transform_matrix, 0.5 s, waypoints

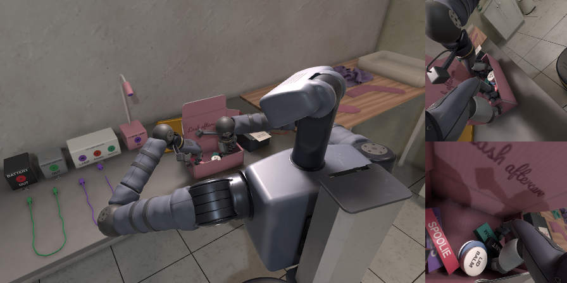R 521 44 826, -16 -6 -99, 95 -28 -14, 46, tips 15 16 125, 24 78 126, 6 77 126, -10 40 66, -21 39 60. L 471 200 865, 17 4 -99, -23 97 0, 4, tips 15 -38 124, 24 -57 126, 6 -58 126, -10 -43 56, -22 -42 51. Base. Camera -374 340 1588, 78 -21 -58, -28 -96 -2
right matrix: 0.273 0.949 -0.158 0.521 0.957 -0.285 -0.055 0.044 -0.097 -0.136 -0.986 0.826; gripper: 0.046; thumb: 0.015 0.016 0.125; index: 0.024 0.078 0.126; middle: 0.006 0.077 0.126; ring: -0.010 0.040 0.066; little: -0.021 0.039 0.060
left matrix: -0.958 -0.232 0.167 0.471 -0.230 0.973 0.037 0.200 -0.171 -0.003 -0.985 0.865; gripper: 0.004; thumb: 0.015 -0.038 0.124; index: 0.024 -0.057 0.126; middle: 0.006 -0.058 0.126; ring: -0.010 -0.043 0.056; little: -0.022 -0.042 0.051
base: 0.000 0.000 0.000

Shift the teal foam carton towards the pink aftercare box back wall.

right matrix: 0.274 0.949 -0.159 0.521 0.957 -0.285 -0.050 0.043 -0.093 -0.139 -0.986 0.826; gripper: 0.035; thumb: 0.015 0.020 0.125; index: 0.024 0.075 0.126; middle: 0.006 0.066 0.126; little: -0.020 0.039 0.060
left matrix: -0.958 -0.233 0.167 0.471 -0.230 0.973 0.038 0.201 -0.171 -0.002 -0.985 0.865; gripper: 0.000; thumb: 0.017 -0.057 0.116; index: 0.022 -0.045 0.121; middle: 0.006 -0.050 0.122; ring: -0.010 -0.042 0.056; little: -0.021 -0.042 0.051
